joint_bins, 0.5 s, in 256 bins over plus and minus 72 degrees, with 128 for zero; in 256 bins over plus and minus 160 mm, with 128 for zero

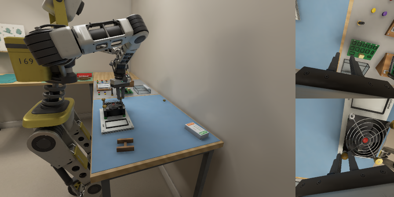R joints 107 -9 -119 102 -77 56 168, 301 81 96, 0 0 -100, -91 -41 0, 21. L joints 116 82 -124 122 -96 76 -139, 372 350 152, 14 0 -99, -2 100 0, 31. Torso joints 431. Base. Camera 190 -723 399, 32 88 -36, 94 -33 5

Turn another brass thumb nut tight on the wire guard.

127 128 129 128 127 129 118 82 128 128 128 128 128 128 128 72 128 128 128 128
